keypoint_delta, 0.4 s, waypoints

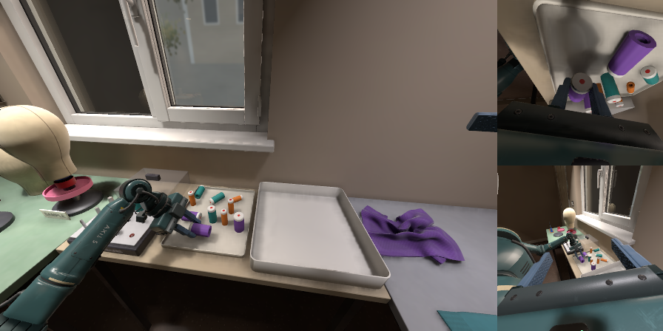R 251 63 143, -87 7 49, 48 -17 86, 110. L -177 442 364, 56 82 12, 17 -25 95, 35. Base. Camera 492, 0 50 87, 100 0 0

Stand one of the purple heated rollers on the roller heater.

R500500500 L435401491482501512484495587 B500500500
